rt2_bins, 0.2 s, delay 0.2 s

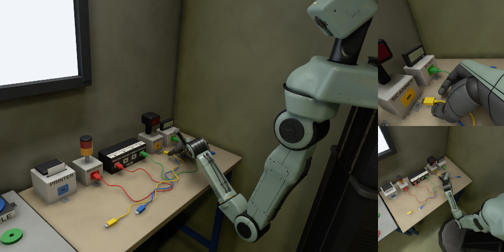R 512 -389 34, 70 -25 -67, -33 -94 2, 14, tips 20 33 149, 20 79 150, 8 52 89, -13 48 80. Base. Camera 283 722 666, 14 -91 -40, -98 -19 10

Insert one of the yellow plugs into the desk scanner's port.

0 131 127 121 129 127 129 232 128 132 129 129 126 128 128 128 128 128 128 128 128 128 128
